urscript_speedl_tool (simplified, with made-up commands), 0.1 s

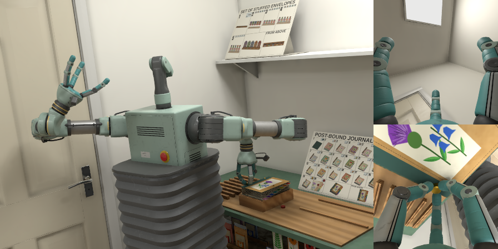R 213 643 1955, -4 100 -1, -78 -4 -62, 12, tips 0 -13 147, 14 6 147, -11 9 146. L -360 36 1566, 64 -75 16, 76 64 -8, 142, tips 0 82 147, 71 -41 147, -71 -41 147. Base. Camera 756, -2 17 98, 99 11 0

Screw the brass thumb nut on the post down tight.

right: speedl(in_tool([0.000, 0.000, 0.000, 0.04, -0.08, 1.89]), a=5)
right: rq_move(255)
right: set_thumb([0.000, 0.000, 0.000])
right: set_index([-0.006, 0.017, 0.003])
right: set_middle([0.000, 0.000, 0.000])
left: speedl(in_tool([0.000, 0.000, 0.000, 0.00, 0.00, 0.00]), a=5)
left: rq_move(0)
left: set_thumb([0.000, 0.000, 0.000])
left: set_index([0.000, 0.000, 0.000])
left: set_middle([0.000, 0.000, 0.000])
set_base([0.000, 0.000, 0.00])
